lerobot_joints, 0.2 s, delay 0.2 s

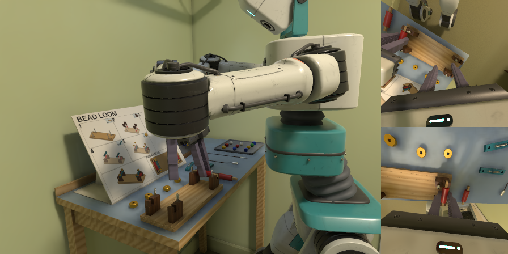R joints 101 7 -111 97 -67 73 100, 329 8 60, -24 -5 -97, -29 -95 12, 19. L joints 81 48 -76 121 89 -99 94, 380 181 122, 0 0 -100, -38 93 0, 43. Torso joints 336. Base. Camera 165 774 358, 26 -95 -18, -97 -26 -4
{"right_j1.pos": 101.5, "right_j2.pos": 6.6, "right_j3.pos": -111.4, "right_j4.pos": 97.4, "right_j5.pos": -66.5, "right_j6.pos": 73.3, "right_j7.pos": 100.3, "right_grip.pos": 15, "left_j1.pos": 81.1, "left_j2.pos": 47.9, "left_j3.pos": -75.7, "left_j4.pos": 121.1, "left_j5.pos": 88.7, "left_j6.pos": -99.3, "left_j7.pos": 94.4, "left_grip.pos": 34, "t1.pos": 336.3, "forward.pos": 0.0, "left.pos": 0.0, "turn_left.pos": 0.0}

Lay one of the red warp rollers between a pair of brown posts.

{"right_j1.pos": 100.8, "right_j2.pos": 6.0, "right_j3.pos": -112.0, "right_j4.pos": 96.7, "right_j5.pos": -66.9, "right_j6.pos": 73.1, "right_j7.pos": 100.3, "right_grip.pos": 0, "left_j1.pos": 81.1, "left_j2.pos": 47.9, "left_j3.pos": -75.7, "left_j4.pos": 121.1, "left_j5.pos": 88.7, "left_j6.pos": -99.3, "left_j7.pos": 94.4, "left_grip.pos": 34, "t1.pos": 336.3, "forward.pos": -0.1, "left.pos": 0.0, "turn_left.pos": 0.0}
